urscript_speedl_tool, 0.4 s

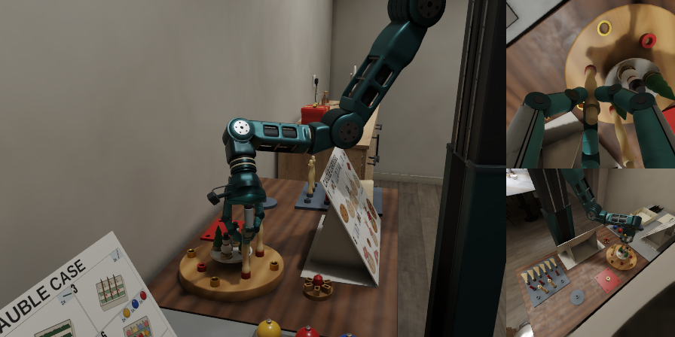R -22 471 983, 0 100 0, -21 0 98, 10, tips 0 -13 151, 12 7 151, -12 7 152. Base. Camera 612, 0 29 96, 100 1 0

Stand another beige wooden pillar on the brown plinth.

speedl(in_tool([0.000, 0.000, 0.000, 0.00, 0.00, 0.00]), a=5)
rq_move(225)
set_thumb([-0.003, -0.030, 0.011])
set_index([0.034, 0.021, 0.016])
set_middle([-0.040, 0.014, 0.017])
set_base([0.000, 0.000, 0.000])
